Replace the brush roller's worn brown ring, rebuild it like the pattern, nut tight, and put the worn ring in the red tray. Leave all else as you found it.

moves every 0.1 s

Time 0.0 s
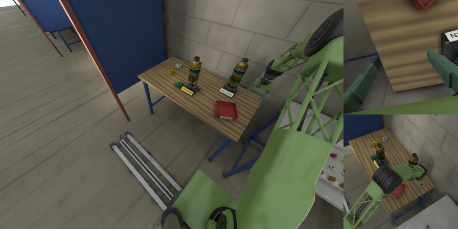C553 R670673427500600500426500567104e625537348

hold
R500495496500507500500
R500487489500517500500
R500477482500527500500
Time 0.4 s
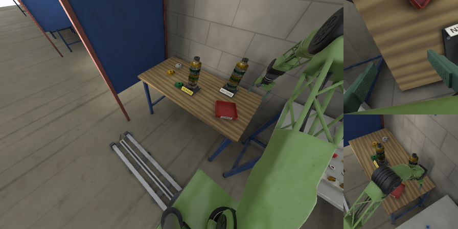C553 R670669423500600500438500579104e624535346

R501471478500535500500
R501469475500539500500
R501467475500540500500
R500467475500541500500
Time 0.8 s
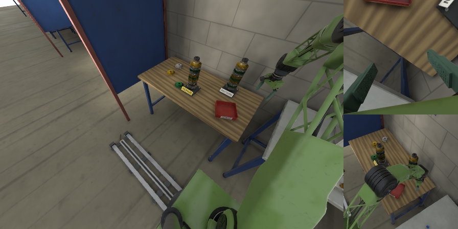C553 R670655413500600500493500600104e622523336

R500468474500541500500
R500468474500541501500
R500467474499541501500
R501467474499541500500
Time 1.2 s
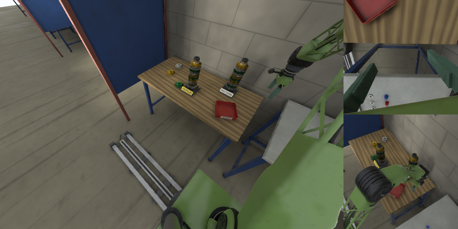C553 R670641402500600500552500585104e619511325

R500468475500541500500
R500468475500541500500
R501468474499540500500
R501467474500540500500
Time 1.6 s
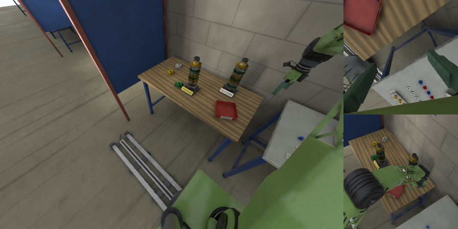C553 R670627390500600500592500540104e615501313

R501468474500541500500
R500468475500541500500
R501469476500540500500
R500473478500534501500
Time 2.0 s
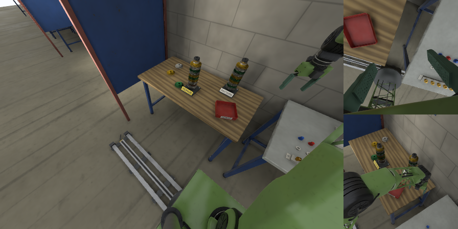C553 R671613379500600501598500480104e611492301

R500479484499526501500
R500488491499516500500
R500495496
R500499499500501500500
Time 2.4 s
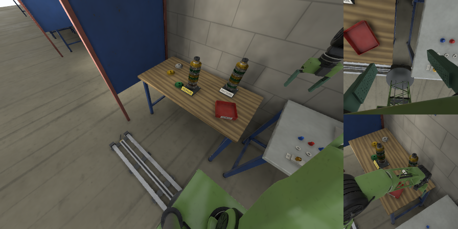C553 R670608376500600500592500462104e609488296

hold
hold
B500502500
B500506500
B500513501
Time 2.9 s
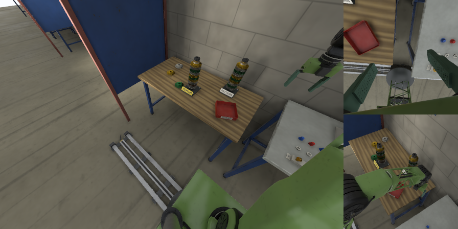C553 R670609376500600500592500461104e609488296

B500520501
B500527501
B501532501
B501538501
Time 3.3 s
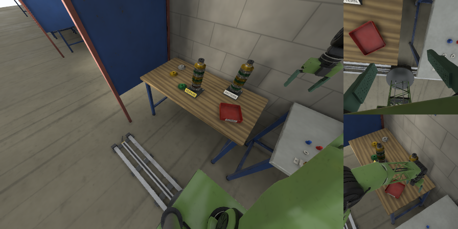C553 R670608376500600500592500462104e609488296

B500543501
B500548502
B501553502
B501557502
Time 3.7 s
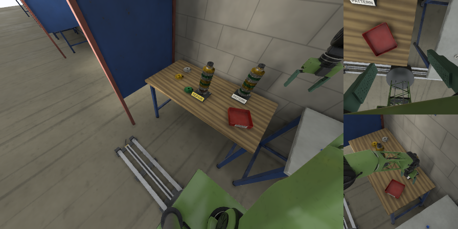C553 R670609376500600500592500462104e609488296

B501560502
B501563502
B501565502
B502567503
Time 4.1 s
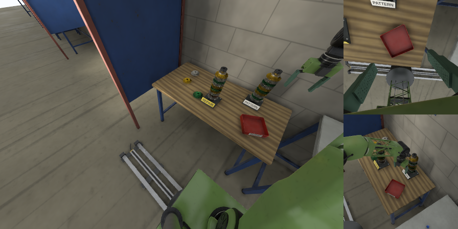C553 R670608376500600500592500462104e609488296

B502568503
B501569503
B501569502
B502568502
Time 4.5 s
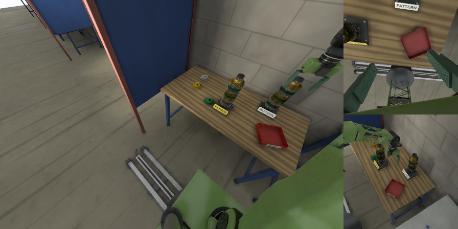C553 R670608376500600500592500462104e609488296

B503566502
B502564503
B501562503
B502559502
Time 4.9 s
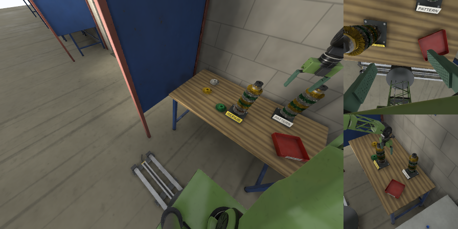C553 R670608376500600500592500462104e609488296

B503555502
B502551502
B501546502
B502541501
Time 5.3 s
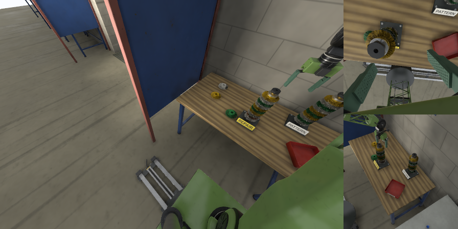C553 R670608376500600500592500462104e609488296

B502535501
B501529501
B501523501
B501517500
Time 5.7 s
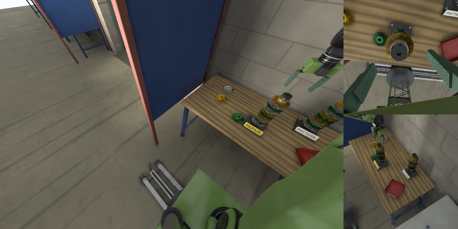C553 R670608376500600500592500462104e609488296

B501511500
hold
hold
hold
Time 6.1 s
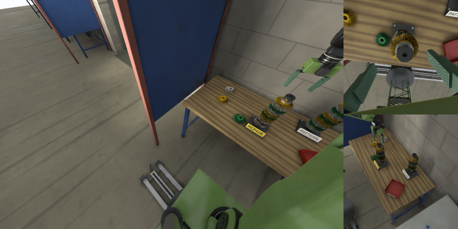C553 R670609376500600500592500462104e609488296

hold
hold
R501511497500502500462
R502524494500505500500
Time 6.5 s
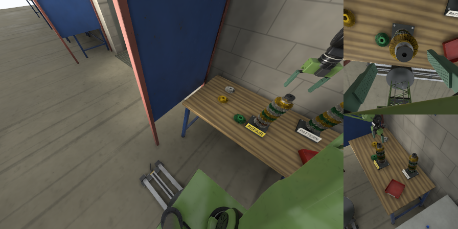C553 R671610376500600500592500460102e609489297

R502533494500506500500
R501535494500505500500
R501531496
R501524498500501500500
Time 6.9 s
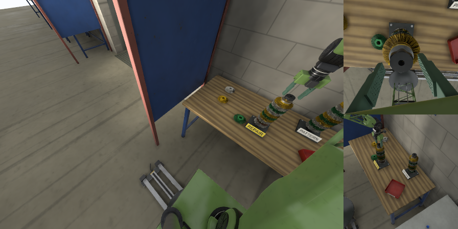C553 R671624373500600500589500454066e613492300

R500512500
hold
hold
R500500500
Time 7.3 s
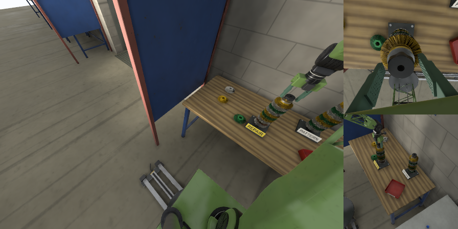C553 R671627373500600500589500454066e614493302

hold
hold
hold
hold
R500500499500500500489
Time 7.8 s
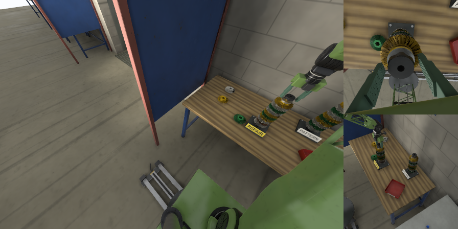C553 R671628373500600500589500454066e614493302

R500500499500500500468
hold
hold
hold
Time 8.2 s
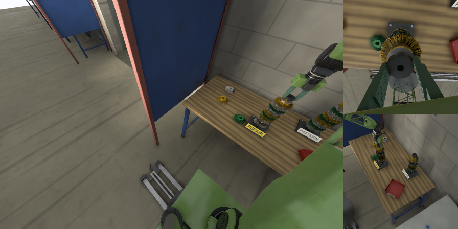C553 R671628373500600500589500454045e614493301

R500500500500498500500
R500500500500483500500
R500500500500467500500
R500500500500460500500
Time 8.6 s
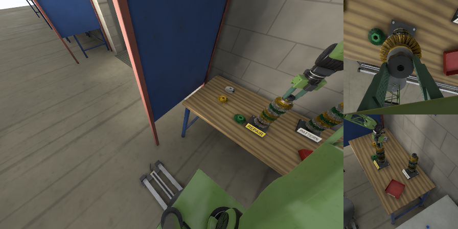C553 R671628373500600500599500485044e614493301

R500500500500458500500
R500500500500458500500
R500500500500459500500
R500500500500459500500
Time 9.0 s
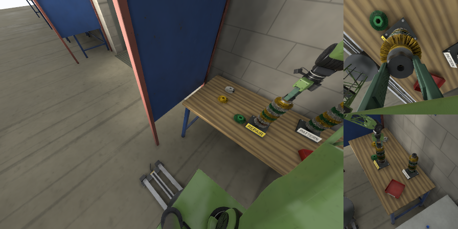C553 R671628373500600500589500545044e615493301

R500500500500459500500
R500500500500458500500
R500500500500458500500
R500500500500459500500
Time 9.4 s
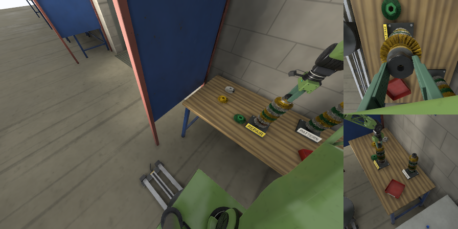C553 R671628373500600500545500589044e615493301

R499500500500459500500
R499500500500459500500
R499500500500458500500
R500500500500458500500
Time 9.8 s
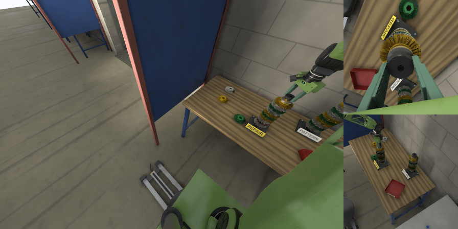C553 R671628373500600500485500599044e614493302

R499500499500459500500
R499500499500459500500
R499500499500459500500
R499500499500458500500
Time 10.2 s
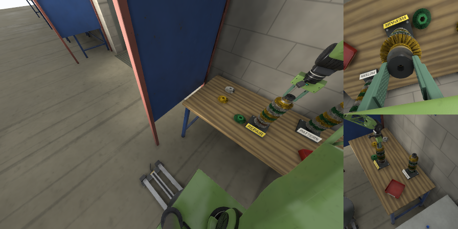C553 R671627373500600500430500572044e614493301

R499500499500458500500
R499500499500459500500
R500500499500459501500
R500500499500459501500
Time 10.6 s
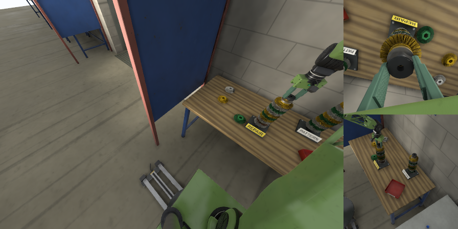C553 R671627373500600500401500517044e615493301

R500500499500459500500
R500500499500458500500
R500500499500458500500
R500500499500459500500
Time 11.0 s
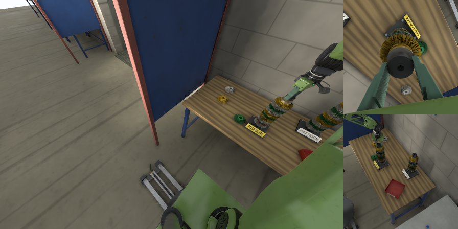C553 R671627373500600500410500456044e614493301

R500500499499459500500
R500500499499458500500
R501500499500458500500
R501500499500459500500
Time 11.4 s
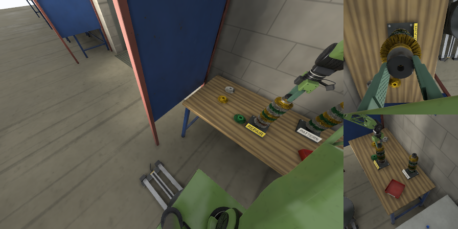C553 R671627373500600500453500412044e614493301

R501500499500459500500
R501500499500459500500
R501500500500459500500
R501500500500458500500
